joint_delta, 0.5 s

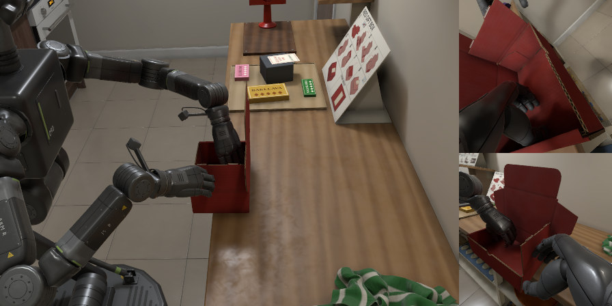R joints 26 49 -22 124 60 -59 39, 441 -141 973, 5 54 -84, 95 22 20, 49, tips 15 15 125, 21 78 125, 4 79 126, -12 80 122, -27 81 109. L joints 65 28 -67 84 76 -63 -41, 533 57 880, 21 9 -97, -11 99 6, 39, tips 15 -19 124, 21 -73 125, 3 -73 126, -12 -74 122, -28 -76 109. Torso joints 301. Base. Camera 581 -1081 1746, -3 81 -58, 100 0 -5

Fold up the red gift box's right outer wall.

R694440384360628381235501t500501500i501503501m500500500r500500500l500500500 L494494491490493502496516t499502500i502473500m500500500r500500500l500500500 B500500500
